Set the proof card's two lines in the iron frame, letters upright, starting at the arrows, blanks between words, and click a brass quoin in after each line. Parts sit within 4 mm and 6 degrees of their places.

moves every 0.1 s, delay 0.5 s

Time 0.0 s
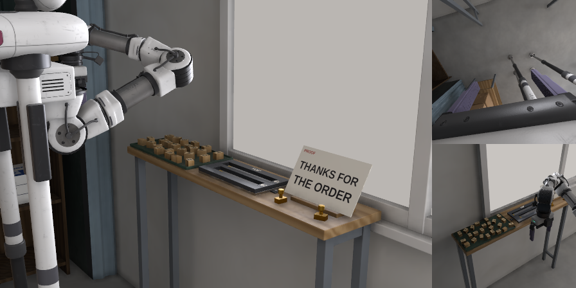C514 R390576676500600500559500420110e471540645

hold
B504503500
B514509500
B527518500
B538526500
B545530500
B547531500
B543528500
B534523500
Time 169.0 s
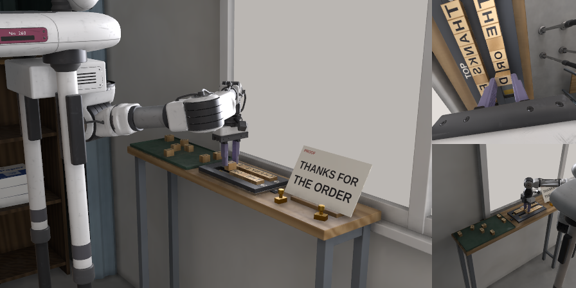C514 R510624680499600500420499440031e492563593

R501505499
R500502500
hold
R500502500
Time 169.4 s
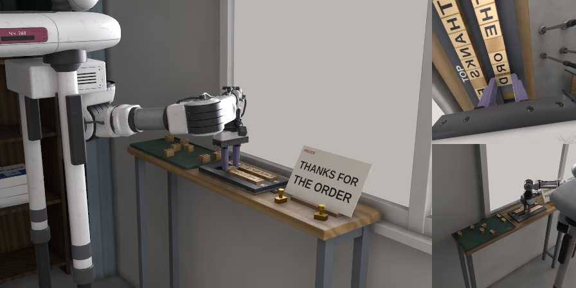C514 R511628680500600500420499440031e492565593

hold
R500502500500500500511
hold
hold
hold
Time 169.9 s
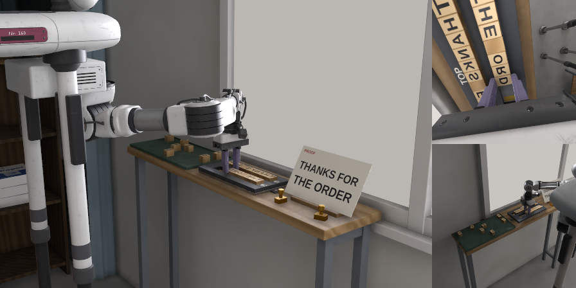C514 R511629680500600500420500440031e492566593

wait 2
R500499500
R500493500
R500487502500499500500e499489501
R496485510500493500500
R490487521500485500500
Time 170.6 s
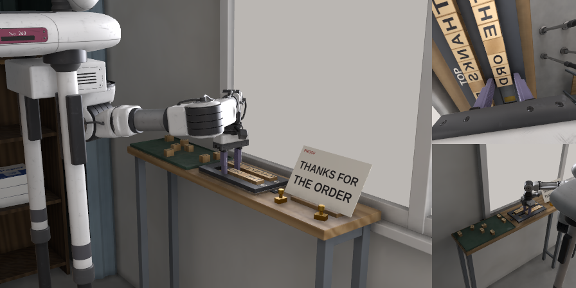C514 R511629680500600500420500440042e492566593

R485491534500476500500
R482494543500469500500
R479496548500466500500e515499543
R479499549500466500500
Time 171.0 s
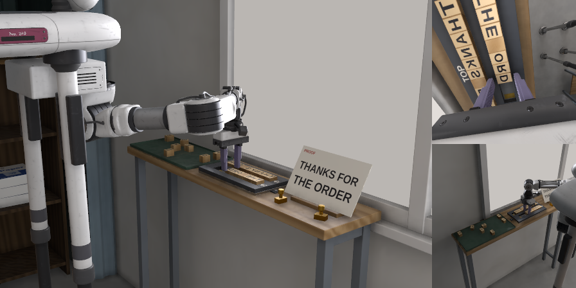C514 R510625682500600500422500437042e492563594

R479500549500466500500
R479500548500466500500
R479500548501466500500e505503548
R479500548501466500500e502502548
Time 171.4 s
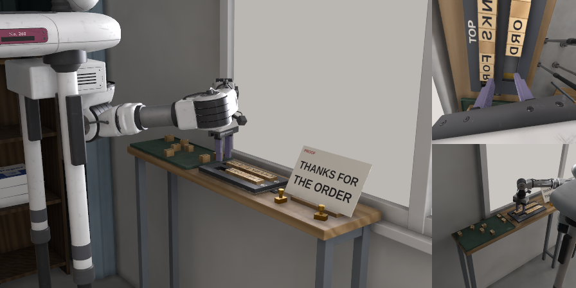C514 R503622699500600500455500411042e498563609

R479500548500466500500e499502550
R479500548500465500500e496503550
R479500548501465500500e493504550
R479500548501466500500e490504549
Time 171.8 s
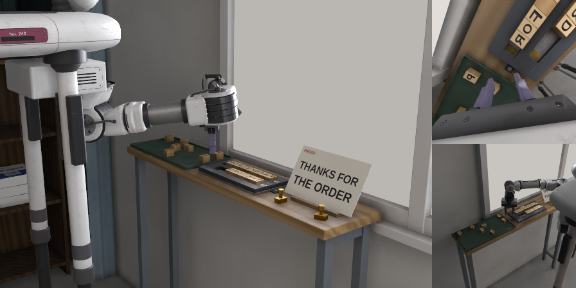C514 R493622722500600500510500400042e502565630

R479500549501466500500e487503548
R479500549500466500500e483503550
R479500548500466500500e480503549
R479500547501466500500e478504546
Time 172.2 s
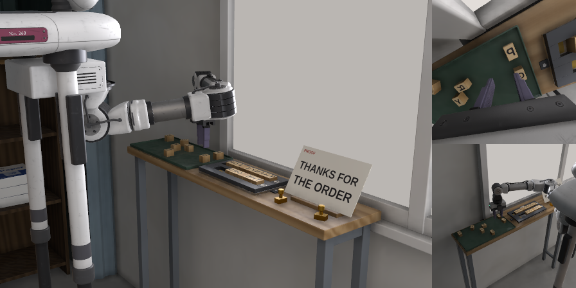C514 R485622743500600500557500418042e500566652

R481501545501467500500e476502542
R482502541501471500500
R486502531501478499500
R491502520501485499500
